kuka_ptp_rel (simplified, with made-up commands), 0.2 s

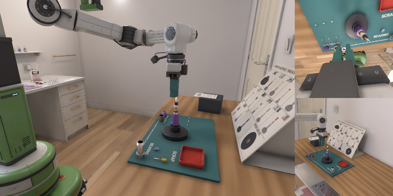R joints -51 74 86 82 -74 -91 -30, 856 66 157, 0 0 -100, 0 -100 0, 13. Torso joints 480. Base. Camera 965 -584 340, -31 90 -29, 95 32 0

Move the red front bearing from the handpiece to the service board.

PTP_REL {A1 -2.56, A2 -2.74, A3 1.68, A4 -0.84, A5 2.43, A6 2.27, A7 2.85}
GRIP(9.7)
